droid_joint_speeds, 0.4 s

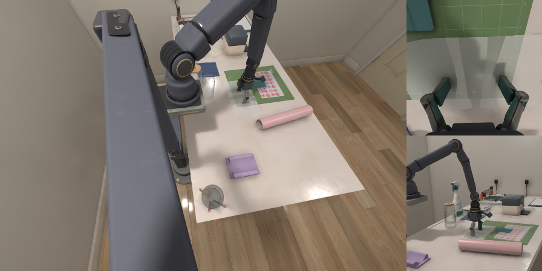R joints -24 60 1 108 -4 12 27, 457 162 2, 0 0 -100, 2 -100 0, 94. Camera 121 -397 637, 8 46 -89, 99 -17 0

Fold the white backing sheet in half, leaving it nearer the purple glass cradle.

[0.02, -0.04, 0.02, 0.02, 0.00, 0.03, -0.01, 0.21]
